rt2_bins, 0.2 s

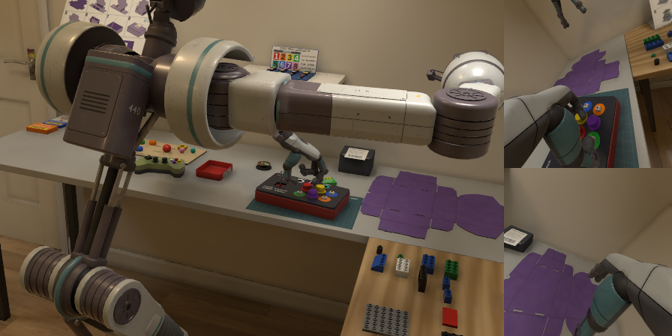R 714 -635 282, 0 1 -100, 99 -16 0, 119, tips 21 -14 152, 30 130 154, 6 130 155. L 565 -220 84, 1 0 -100, -66 75 -1, 25, tips 24 -29 133, 24 -94 141, 9 -55 93. Base. Camera -880 -785 729, 83 43 -36, 48 -88 5

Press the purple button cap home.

0 128 128 128 128 128 128 0 128 128 128 128 128 128 128 128 128 133 159 142 128 127 133 205 128 128 128 129 133 124 128 128 128 128 128 128
